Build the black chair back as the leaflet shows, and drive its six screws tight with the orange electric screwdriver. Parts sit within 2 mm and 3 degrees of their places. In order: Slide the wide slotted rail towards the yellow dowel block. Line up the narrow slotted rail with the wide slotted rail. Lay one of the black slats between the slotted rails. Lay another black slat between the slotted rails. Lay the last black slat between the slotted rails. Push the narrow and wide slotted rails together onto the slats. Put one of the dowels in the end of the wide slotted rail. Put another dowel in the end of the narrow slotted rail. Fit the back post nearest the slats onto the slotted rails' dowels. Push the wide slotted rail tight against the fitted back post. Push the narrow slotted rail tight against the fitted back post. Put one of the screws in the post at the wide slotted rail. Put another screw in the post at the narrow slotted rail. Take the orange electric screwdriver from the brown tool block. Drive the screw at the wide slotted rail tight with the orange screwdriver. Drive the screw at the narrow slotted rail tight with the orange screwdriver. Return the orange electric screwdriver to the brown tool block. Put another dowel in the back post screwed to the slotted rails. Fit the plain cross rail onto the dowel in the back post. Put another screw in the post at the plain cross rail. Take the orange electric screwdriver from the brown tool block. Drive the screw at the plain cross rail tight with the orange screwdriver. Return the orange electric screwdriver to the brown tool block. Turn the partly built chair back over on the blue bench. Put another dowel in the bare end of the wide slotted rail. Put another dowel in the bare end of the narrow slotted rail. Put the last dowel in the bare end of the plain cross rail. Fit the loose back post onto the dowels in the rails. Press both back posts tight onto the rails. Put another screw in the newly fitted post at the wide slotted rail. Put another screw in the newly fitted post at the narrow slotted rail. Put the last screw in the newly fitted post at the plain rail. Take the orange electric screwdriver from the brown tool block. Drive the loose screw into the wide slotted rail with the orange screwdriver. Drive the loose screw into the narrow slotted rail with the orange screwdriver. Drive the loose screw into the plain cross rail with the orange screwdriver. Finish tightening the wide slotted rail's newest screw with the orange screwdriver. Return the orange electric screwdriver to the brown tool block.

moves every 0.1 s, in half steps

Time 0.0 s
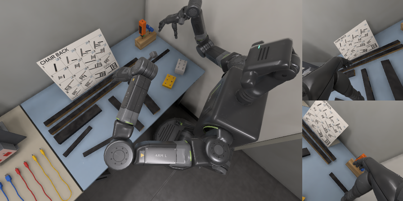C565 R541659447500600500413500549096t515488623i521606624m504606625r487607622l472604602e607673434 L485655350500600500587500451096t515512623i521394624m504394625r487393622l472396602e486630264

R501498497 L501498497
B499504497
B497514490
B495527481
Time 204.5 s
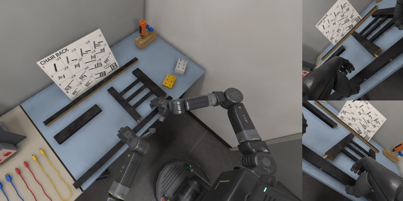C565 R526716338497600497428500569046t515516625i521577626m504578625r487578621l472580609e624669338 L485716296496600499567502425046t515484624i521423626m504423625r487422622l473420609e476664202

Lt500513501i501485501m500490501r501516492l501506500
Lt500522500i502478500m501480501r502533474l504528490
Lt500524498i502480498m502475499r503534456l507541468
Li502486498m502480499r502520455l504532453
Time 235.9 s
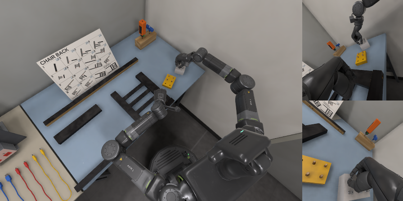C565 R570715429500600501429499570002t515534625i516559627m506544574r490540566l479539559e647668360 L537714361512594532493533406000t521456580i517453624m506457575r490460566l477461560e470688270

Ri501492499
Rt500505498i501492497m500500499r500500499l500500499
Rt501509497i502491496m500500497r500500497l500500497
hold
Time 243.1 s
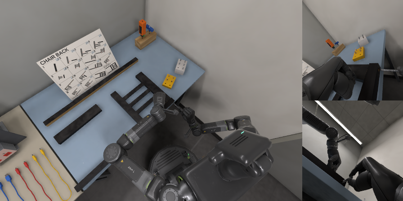C565 R569728346431493572499400491000t516537624i517554626m506545563r490543556l478541551e672722319 L537723361512594533494534406000t521456580i517453624m506457575r490460566l477461560e472695267

hold
hold
R501498502
hold
hold
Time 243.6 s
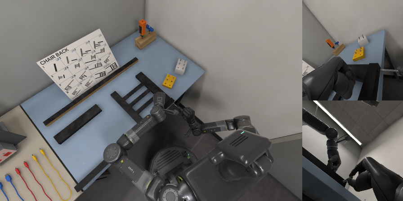C565 R569728346431493572500401490000t516537624i517554626m506545563r490543556l478541551e671722320 L537723360512594533494534406000t521456580i517452625m506457575r490460566l477461560e472695267

hold
R499500503 Li499499500
R497500503
R495498504
R495498504 Li499498501
R495498504 Li499498500
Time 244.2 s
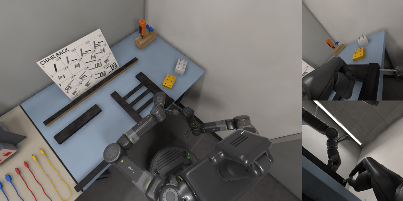C565 R568728347431493572500401490000t516537624i517554626m506545563r490543556l478541551e671722320 L537723361512594533494534406000t521456580i517453624m506457575r490460566l477461560e472695267

Li499497501
R497500503 Li500499500
R497500503 Li500501500
R497500503
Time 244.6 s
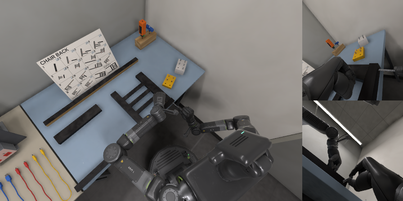C565 R567728348431493572500401490000t516537624i517554626m506545563r490543556l478541551e671722320 L537723360512594533494534406000t521456580i517452625m506457575r490460566l477461560e472695267

R497500503
Li500499500
R497498503
hold
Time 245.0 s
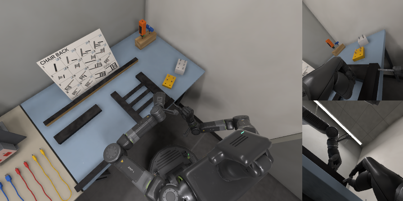C565 R567728348431493572500401490000t516537624i517554626m506545563r490543556l478541551e670722320 L537723361512594533494534406000t521456580i517453624m506457575r490460566l477461560e472695267

R497498503 Li499497501
R496500501
hold
Li499498500
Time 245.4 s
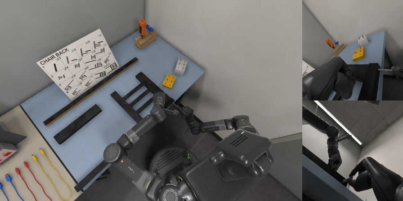C565 R566728348431493572500401490000t516537624i517554626m506545563r490543556l478541551e670723320 L537723360512594533494534406000t521456580i517452624m506457575r490460566l477461560e472695267

L500518500
hold
R497500503 Li499497501
R492500507
R487498511 Li499496501
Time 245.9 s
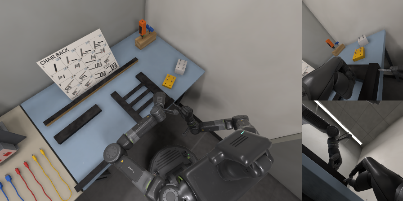C565 R566728349431493572500401490000t516537624i517554626m506545563r490543556l478541551e669723321 L537723360512594533494534406000t521456580i517452624m506457575r490460566l477461560e472695267

R486498514 Li499497501
R486498514
R486500514
R489500511
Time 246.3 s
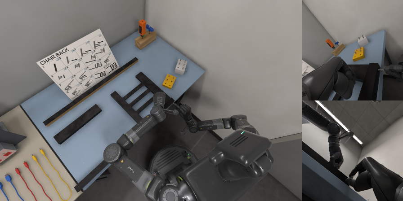C565 R563728352431492572500401490000t516537624i517554626m506545563r490543556l478541551e667724322 L537723360512594533494534406000t521456580i517452625m506457575r490460566l477461560e472695267

hold
hold
hold
Rt500504499i500496499 L500508500
Rt500501500i500501500 L501496502
